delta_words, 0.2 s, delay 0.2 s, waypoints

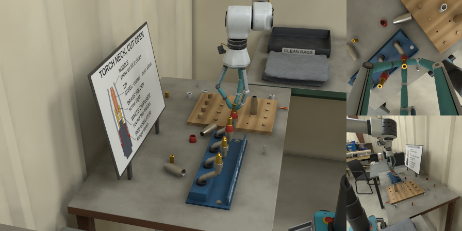R 184 699 1339, 0 100 -1, 100 0 4, 10, tips 0 -11 199, 11 4 199, -9 5 199. Base. Camera 869, -1 48 88, 100 2 0

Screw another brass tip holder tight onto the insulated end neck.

R away 1 cw 66 close 10t500510497i487494495m513494495 B500500500
